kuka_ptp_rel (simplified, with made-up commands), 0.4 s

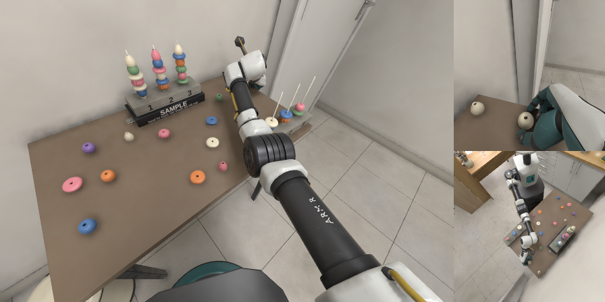R joints 83 1 34 -25 -60 82, 851 -293 18, 51 22 -83, 39 -92 0, 22, tips 15 21 124, 15 73 125, 7 43 74, -10 40 66, -21 39 59. Torso joints 138. Base. Head -14 37. Camera 208 -24 409, 59 -19 -79, -24 -97 6

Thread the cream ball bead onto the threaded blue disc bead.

GRIP(12.4)
SET_thumb({thumb_x 0.1, thumb_y 2.3, thumb_z 0.0})
SET_index({index_x 0.0, index_y -2.7, index_z 0.0})
